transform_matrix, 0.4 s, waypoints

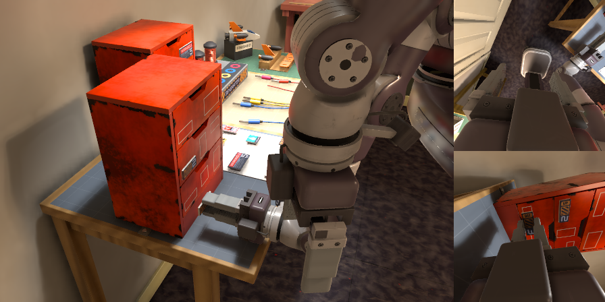R 519 -129 73, 90 -44 0, 0 0 100, 21. L 412 158 271, 0 0 -100, 0 -100 0, 94. Base. Camera 514 440 591, -4 -83 -56, -100 6 -1
right matrix: 0.437 -0.003 0.900 0.519 0.900 -0.002 -0.437 -0.129 0.004 1.000 0.002 0.073; gripper: 0.021
left matrix: 1.000 0.000 -0.002 0.412 0.000 -1.000 0.000 0.158 -0.002 0.000 -1.000 0.271; gripper: 0.094
base: 0.000 0.000 0.000

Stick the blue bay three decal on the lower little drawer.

right matrix: 0.438 -0.003 0.899 0.523 0.899 -0.002 -0.438 -0.132 0.003 1.000 0.002 0.073; gripper: 0.020
left matrix: 1.000 -0.001 -0.002 0.412 -0.001 -1.000 0.000 0.157 -0.002 0.000 -1.000 0.271
